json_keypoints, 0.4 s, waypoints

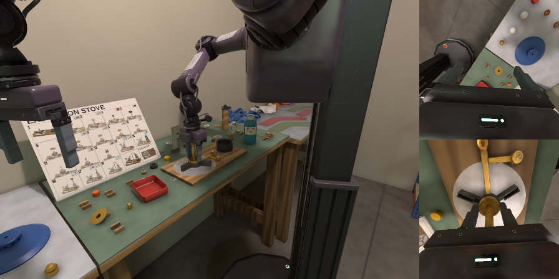R 348 -123 51, 0 0 -100, -87 50 0, 47. L 468 368 280, 0 0 -100, 100 1 0, 110. Base. Camera 108 634 434, 21 -91 -36, -98 -21 -4
{"right": {"points": [347.9, -123.0, 171.2, 376.5, -140.2, 51.2, 318.8, -106.8, 51.2]}, "left": {"points": [468.2, 368.0, 399.9, 532.8, 368.5, 279.8, 402.9, 367.5, 280.1]}, "base": [0.0, 0.0, 0.000]}

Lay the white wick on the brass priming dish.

{"right": {"points": [348.2, -123.0, 176.9, 382.1, -143.1, 56.9, 313.9, -103.7, 56.9]}, "left": {"points": [467.9, 367.8, 400.1, 532.6, 368.3, 279.9, 402.6, 367.4, 280.3]}, "base": [0.1, 0.0, 0.000]}
